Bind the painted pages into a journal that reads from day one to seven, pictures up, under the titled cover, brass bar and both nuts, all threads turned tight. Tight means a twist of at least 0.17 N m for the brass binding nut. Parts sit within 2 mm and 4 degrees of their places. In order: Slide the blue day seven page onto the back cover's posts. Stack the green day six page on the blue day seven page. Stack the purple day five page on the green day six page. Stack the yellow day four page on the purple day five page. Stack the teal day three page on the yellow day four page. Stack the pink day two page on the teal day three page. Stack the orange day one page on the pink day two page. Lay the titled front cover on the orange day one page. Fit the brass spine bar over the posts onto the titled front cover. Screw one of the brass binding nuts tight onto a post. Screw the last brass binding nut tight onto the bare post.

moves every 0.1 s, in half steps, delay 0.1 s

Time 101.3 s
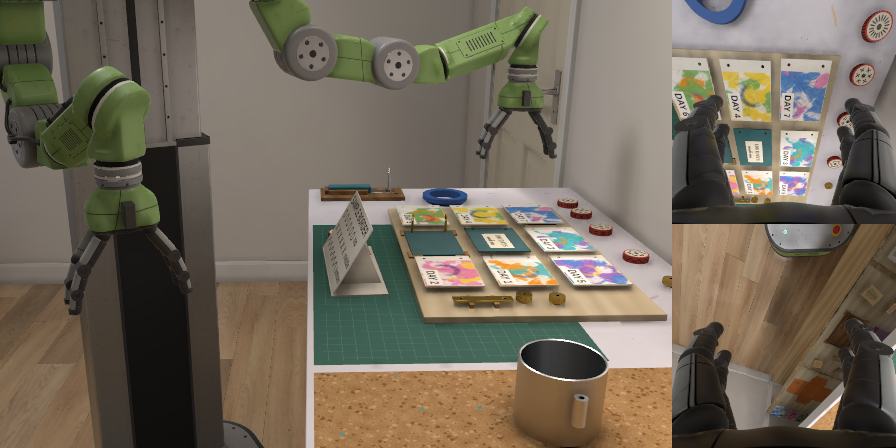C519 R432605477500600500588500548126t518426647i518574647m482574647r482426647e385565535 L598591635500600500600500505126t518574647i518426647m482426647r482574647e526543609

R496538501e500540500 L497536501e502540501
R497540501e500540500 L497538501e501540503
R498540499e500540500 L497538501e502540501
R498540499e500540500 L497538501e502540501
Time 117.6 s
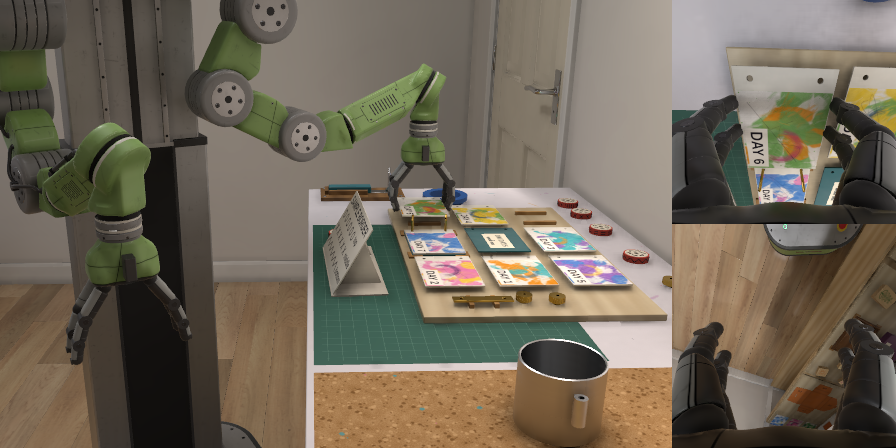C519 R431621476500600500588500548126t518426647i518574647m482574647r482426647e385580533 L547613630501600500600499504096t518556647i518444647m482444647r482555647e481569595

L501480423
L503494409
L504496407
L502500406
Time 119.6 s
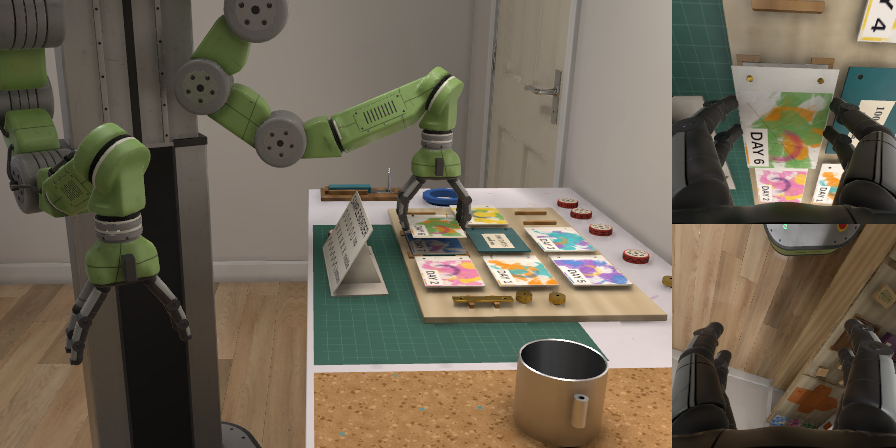C519 R431621476500600500588500548126t518426647i518574647m482574647r482426647e385580533 L549615591500600500600500505096t518556647i518444647m482444647r482555647e475573588

L498512499e498508499
L500506500e498504499
hold
hold
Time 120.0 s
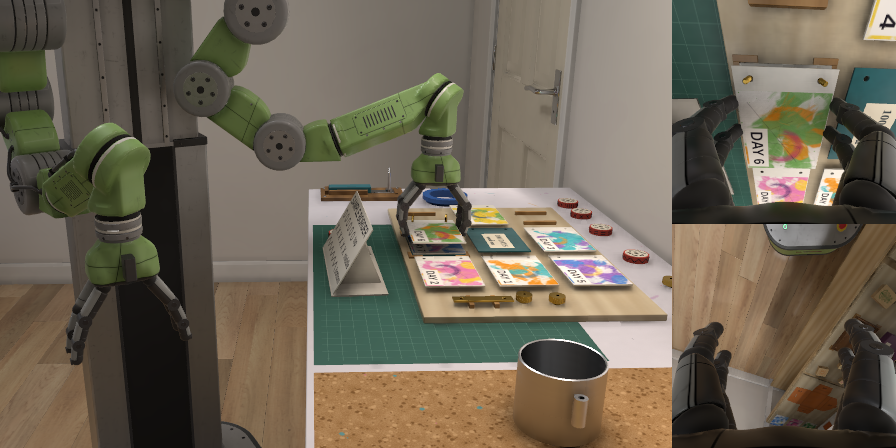C519 R431621476500600500588500548126t518426647i518574647m482574647r482426647e385580533 L549617590500600500600500505096t518556647i518444647m482444647r482555647e475574588

L497498501
L497500501
L497508501
L497516501
L497518501
L500518500
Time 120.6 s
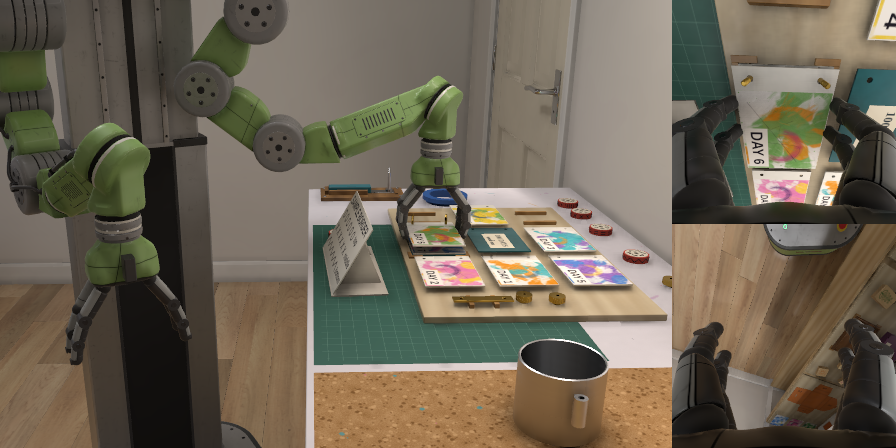C519 R431621476500600500588500548126t518426647i518574647m482574647r482426647e385580533 L549620591500600500600500505096t518556647i518444647m482444647r482555647e474575588

hold
L497504501
hold
hold
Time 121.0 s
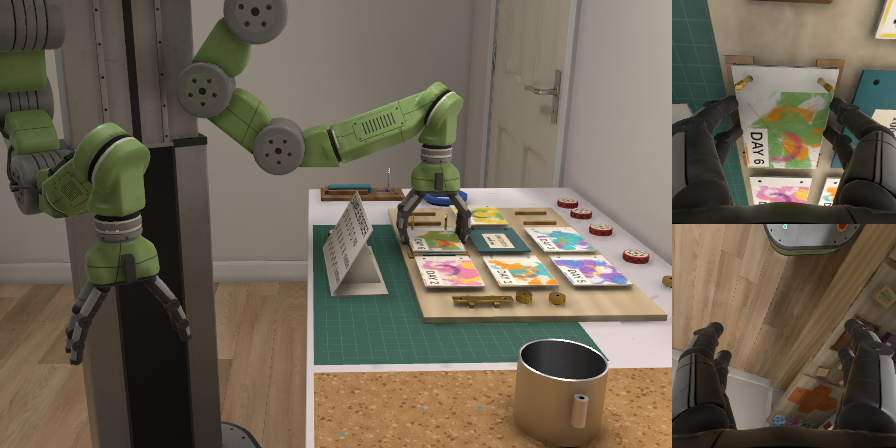C519 R431621476500600500588500548126t518426647i518574647m482574647r482426647e385580533 L549621591500600500600500505096t518556647i518444647m482444647r482555647e474576588

Lt500495500i500509501m500510501r500489501
Lt500498500i500503500m500503500r500496500
Lt500501500i500499500m500499500r500501500
Lt500501500i500499500m500499500r500501500
Lt500502500i500498500m500498500r500502500
Lt500502500i500498500m500498500r500502500
Lt500504500i500495500m500495500r500505500
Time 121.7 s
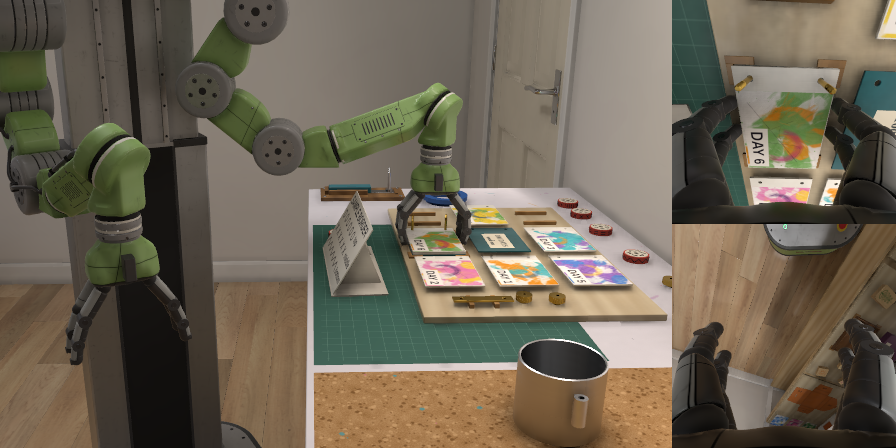C519 R431621476500600500588500548126t518426647i518574647m482574647r482426647e385580533 L549622591500600500600500505100t518559647i518442646m482442646r482558646e474576588

Li500495500m500495500r500504500
Li500497500m500495500
Lm500499500
L498494499
L498476499m500501500
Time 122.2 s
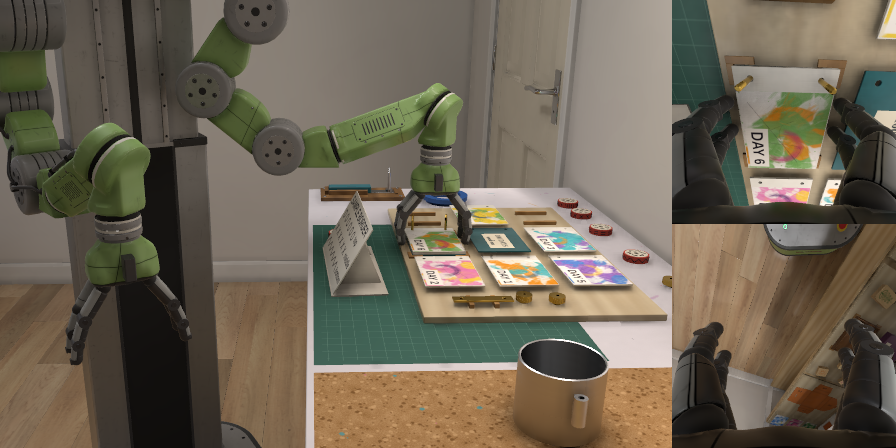C519 R431621476500600500588500548126t518426647i518574647m482574647r482426647e385580533 L549622591500600500600500505108t518562647i518438647m482437647r482562646e474576588

L502454501m500501500
L515440492
L534440479
L559462464
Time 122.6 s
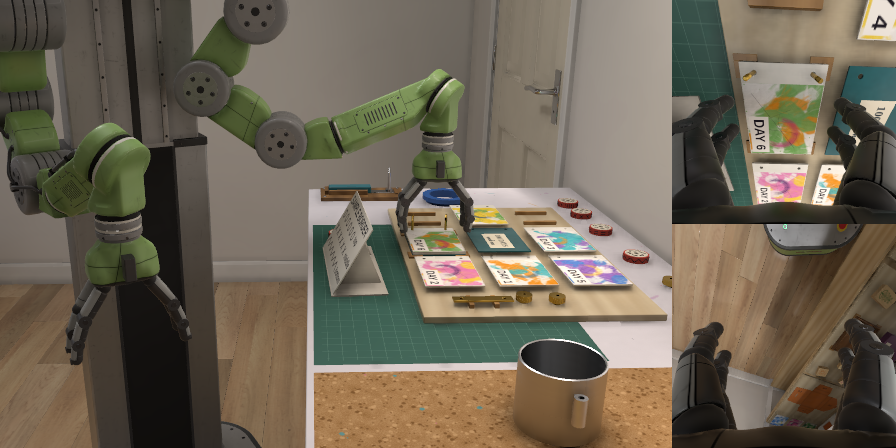C519 R431621476500600500588500548126t518426647i518574647m482574647r482426647e385580533 L551612589500600500600500505108t518562647i518438647m482438647r482562646e479570588

L580486452
L590500446
L591500444
L589500444
